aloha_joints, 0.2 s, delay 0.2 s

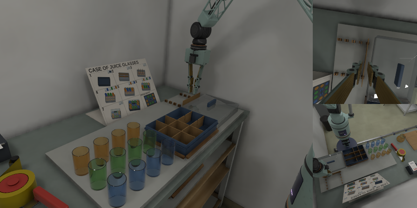R joints 21 40 102 1 38 69, 754 -269 959, -1 1 -100, -100 0 1, 20. Torso joints 151. Camera 202 780 1363, 57 -72 -40, -77 -64 5
[0.359, 0.705, 1.788, 0.010, 0.659, 1.203, 0.11, 0.151]

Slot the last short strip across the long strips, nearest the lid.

[0.357, 0.703, 1.801, -0.001, 0.635, 1.216, 0.11, 0.151]
